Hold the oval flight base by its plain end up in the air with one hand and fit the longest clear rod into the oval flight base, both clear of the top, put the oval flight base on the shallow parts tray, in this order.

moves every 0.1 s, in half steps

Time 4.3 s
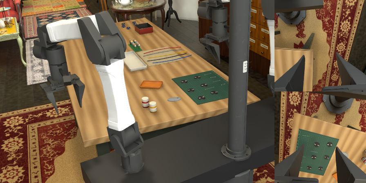C526 R577639584488599497402488487075 L432640511500600499410499457075

hold
R499502502500496500500 L508502506500498500500
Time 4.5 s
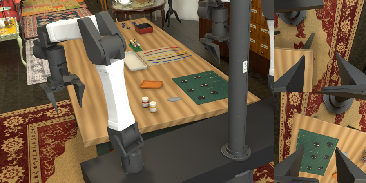C526 R577639585499600500409499458075 L432640511500600499410499457075

R499506506502492501496 L519504516500494500500
R497510514501484503500 L538510535501486498500
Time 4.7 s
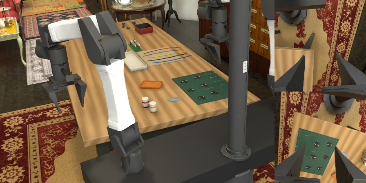C526 R577640586499600500411499454071 L434640513500600499411500455075

R494516521502474505496 L558516554501478498500
R491522527502466505500 L575522569502472496500
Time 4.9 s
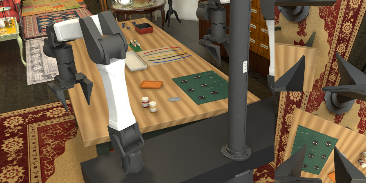C526 R576641588497600501416498446067 L440642518501600500415500448075

R491526531504462506496 L584524578504468497497
R492528534503460508500 L589526582504466497500
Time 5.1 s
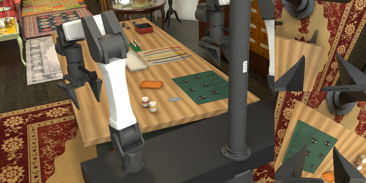C526 R575644591495600501423497436063 L448644526502600501420502440072

R490528533503458508496 L589526585502466496500
R490528533503458508500 L588528584502466496500
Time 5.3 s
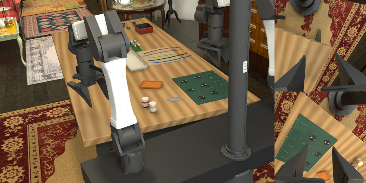C526 R574646594493600501433496426059 L456647534503600502427503431072

R493528532503458508497 L589528582502466496500
R492530534503458508500 L591528581502466496500
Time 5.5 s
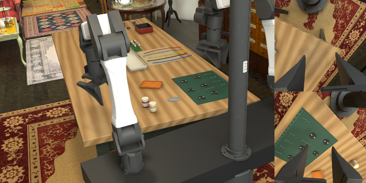C526 R574649597490599501443495418056 L465649541503600503436505424072

R492530534503458508496 L592528580502466496500
R492530534503458508500 L591528581502466496500
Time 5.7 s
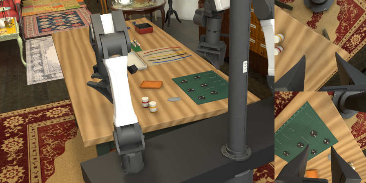C526 R573652600487599500455495411052 L473652549504600504445506417072

R493528532504458506496 L590528583502466496497
R491528531504458506500 L592528584502466496500
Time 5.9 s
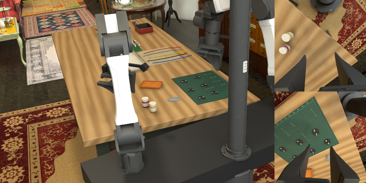C526 R572654603485599500468495405048 L482655557504600506454507411069

R491526531503460508496 L592528584502466496500
R490526533503460508500 L591528586504466497500
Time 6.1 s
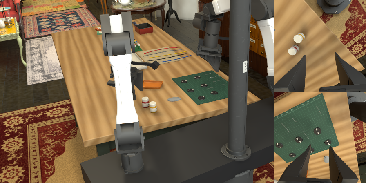C526 R572657606483599498480495402044 L490657565505600507464508407069

R490528533503458508497 L590528588504466497500
R490528533503458508500 L590530588501468498500
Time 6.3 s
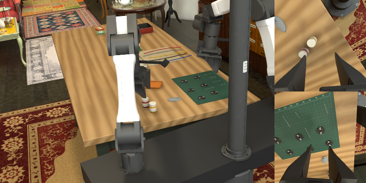C526 R571659609481598497494496400041 L499660573505600509475510404069

R490528533503458508496 L589530587501468498497
R490528533503458508500 L590530588502466496500
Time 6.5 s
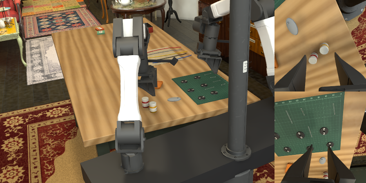C526 R570662612479598495508497400037 L507663582504599510485510402066

R490528533503458508500 L589530582502466496500
R491528531504462506500 L582532577501468498500
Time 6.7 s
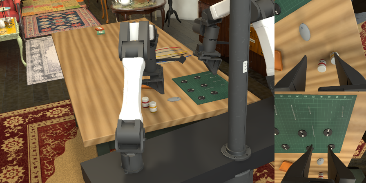C526 R569664615477597493521498402037 L515665590505599511496511401066

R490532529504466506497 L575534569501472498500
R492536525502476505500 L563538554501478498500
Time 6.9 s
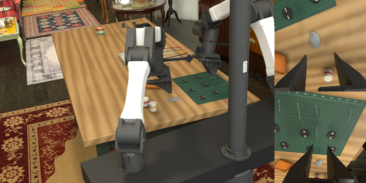C526 R568667618476597492531499405034 L522668596504599512505512401066

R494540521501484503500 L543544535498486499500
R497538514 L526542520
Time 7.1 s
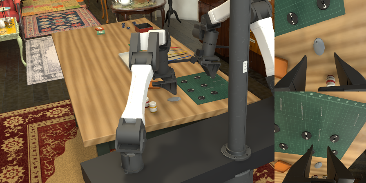C526 R568671620476597491535500406034 L526672599504599512509512401066

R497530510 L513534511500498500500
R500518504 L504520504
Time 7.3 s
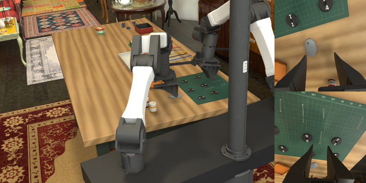C526 R568674621476597491536500407034 L527675600504599513509512401066

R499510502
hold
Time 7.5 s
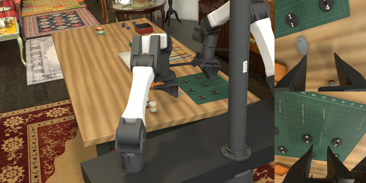C526 R568674621476597491536500407034 L527676600505599513509512401066

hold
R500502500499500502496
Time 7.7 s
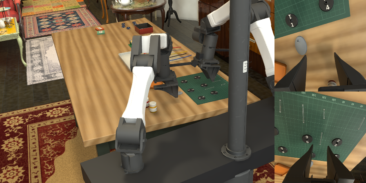C526 R568674621476597491535500407033 L527675600505599513509512401066

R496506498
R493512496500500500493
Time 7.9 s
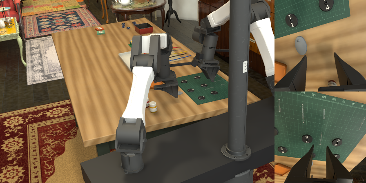C526 R567675620476597491536500407023 L527675600505599513509512401066

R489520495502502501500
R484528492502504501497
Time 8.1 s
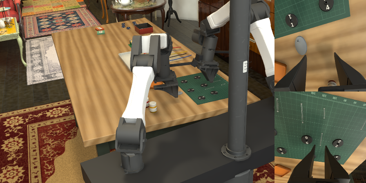C526 R566677620475597491535501406020 L527675600505599513509512401066

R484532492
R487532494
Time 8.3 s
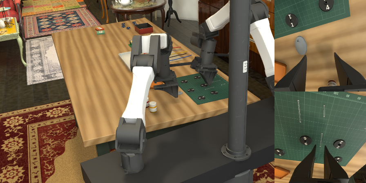C526 R564680619475597492534501406020 L527675600505599513509512401066

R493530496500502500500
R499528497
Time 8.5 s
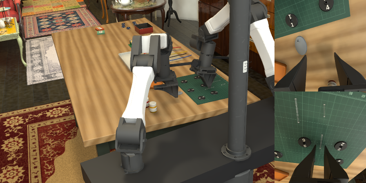C526 R564682619475596492534501406020 L527675600505599513509512401066

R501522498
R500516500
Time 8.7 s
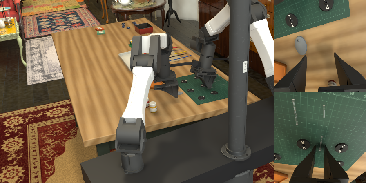C526 R564684619475597492533501406020 L527675600505599513509512401066

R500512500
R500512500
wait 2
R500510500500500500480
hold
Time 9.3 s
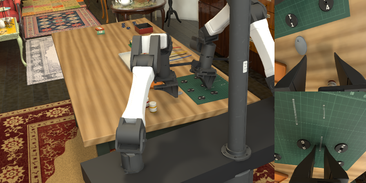C526 R564684619475596492533501406012 L527675600505599513509512401066

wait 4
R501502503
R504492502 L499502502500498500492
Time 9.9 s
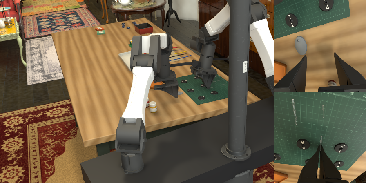C526 R564684619475596492533501406002 L527675600505599513509512401066

R506474501499500502500 L501502512504500502500
R511456501499498506500 L504500524510502503470
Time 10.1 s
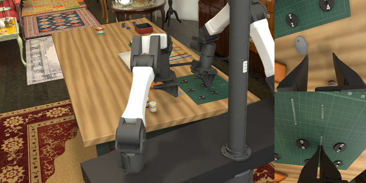C526 R565682618475596491533500406002 L527676601504599513509513401058

R510450498497496514500 L504500547521504504500
R509452496496494522500 L505498565530506504476
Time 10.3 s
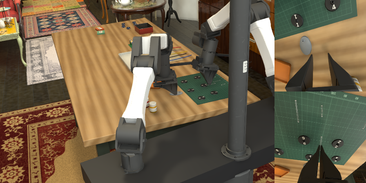C526 R566677619471595490534501406002 L528676604503598519508518402036

R505458494492492530500 L507500580534508504500
R504462493491490536500 L508500582534508504492
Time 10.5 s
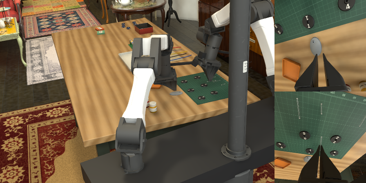C526 R567673618463592488536502407002 L528675612503596529506529404013

R504466491490490538500 L508508569530506504500
R504466491489488539500 L508514551521504502500
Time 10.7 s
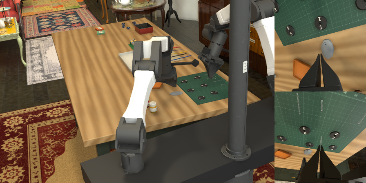C526 R567670617453587483539503408002 L529676618503592539503539408002

R504464491489488539500 L504518531513502502500
R504464493489490539500 L503518517
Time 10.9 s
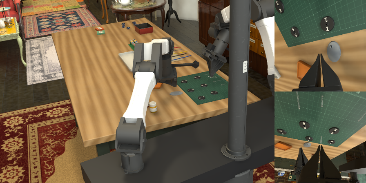C526 R567667616443579478542505409002 L529677622503590543502543410002

R504466493490490538500
R504470493491492536500
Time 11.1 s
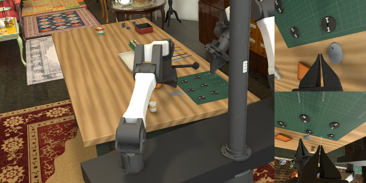C526 R568664616435571473544507411002 L530679623502590544502544410002

R504476496493494528500
R503482499495496520500
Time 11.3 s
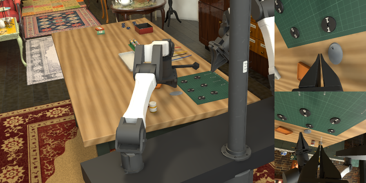C526 R568661615429564470545509411002 L530679623502590544502544410002

R502490501
hold
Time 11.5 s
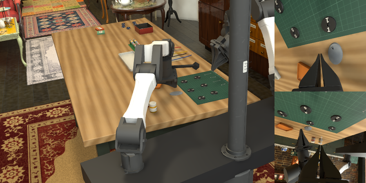C526 R569660615427560469546510412002 L530679623502590544502544410002

hold
hold
L501506498
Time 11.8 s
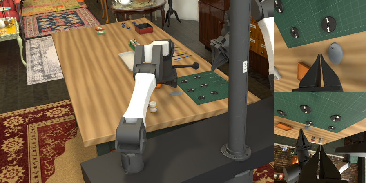C526 R569660615427560469546510412002 L530679623502590544502544410002

L501510498
L499516497
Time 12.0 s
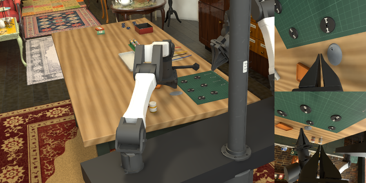C526 R569660615427560469546510412002 L530680622502590543502543410002

L500518500
L499520497
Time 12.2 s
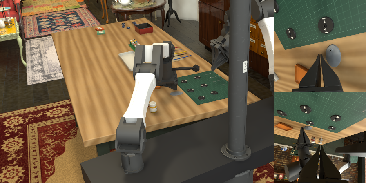C526 R569660615427560469546510412002 L530682622502590543502543410002

L499516493
L500514482498502499500
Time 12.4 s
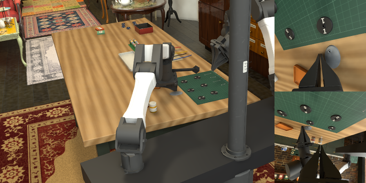C526 R569660615427560469546510412002 L530682622503590544502544410002

L499514470494504499500
L498514454488508501500
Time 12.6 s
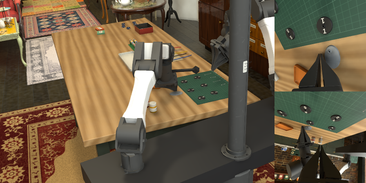C526 R569660615427560469546510412002 L530682622504589546502546411002

L496514440483510503500
L497514434480512504500
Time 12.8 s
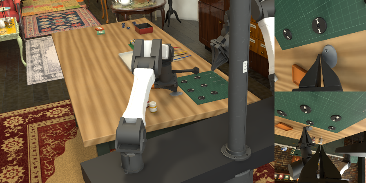C526 R569660615427560469546510412002 L530682618505590544500544410002

L498514432478512504500
L496514431478514504500
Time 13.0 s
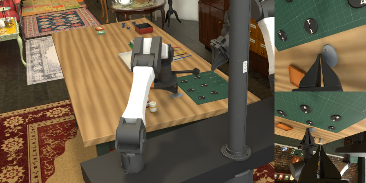C526 R569660615427560469546510412002 L530682614506591540497540409002

L496514433479514503500
L494514432480514504500
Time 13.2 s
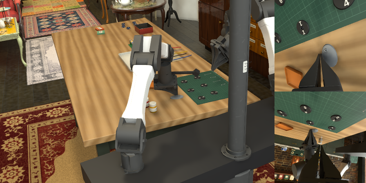C526 R569660615427560469546510412002 L530683610507593536494537407002

L494512432479514505500
L493506438479512505500
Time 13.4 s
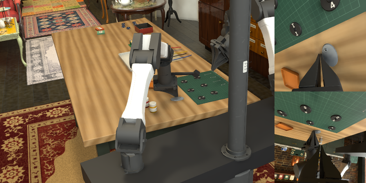C526 R569660615427560469546510412002 L530683606508594533490534406002

L493496447479510505505
L496484460480506504500
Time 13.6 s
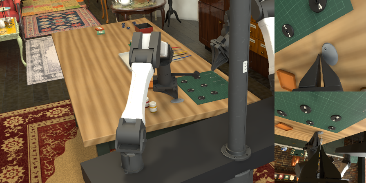C526 R569660615427560469546510412002 L529682601507596528487529405004

L499474475480504504516
L498470486480502504500
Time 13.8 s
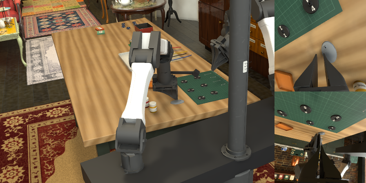C526 R569660615427560469546510412002 L529680599507597522485523404020

L495476484478502504526
L492484476476502504500
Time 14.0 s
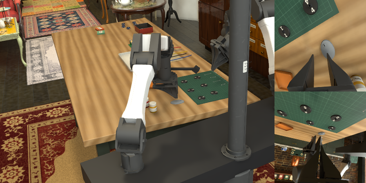C526 R569660615427560469546510412002 L528677598505599515485516402042

L488492474476500504514
L488496479481500502500
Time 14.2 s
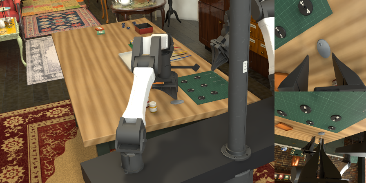C526 R569660615427560469546510412002 L527676595504600508484508402056

L490500484486500502500
hold
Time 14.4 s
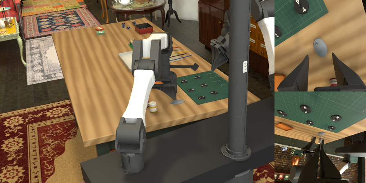C526 R569660615427560469546510412002 L526676594504600503484504401056

hold
hold
